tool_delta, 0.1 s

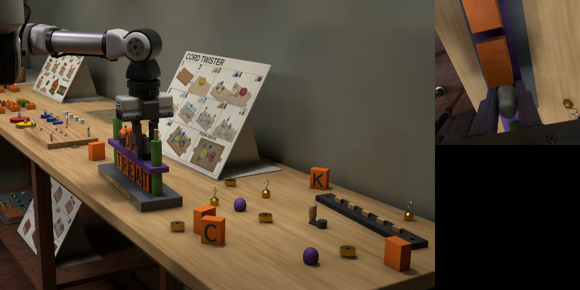R -151 331 1327, 1 100 1, 90 -1 44, 21. Base. Camera 434, 0 23 97, 100 0 0

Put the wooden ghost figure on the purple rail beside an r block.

R500500502500500500513 B500500500
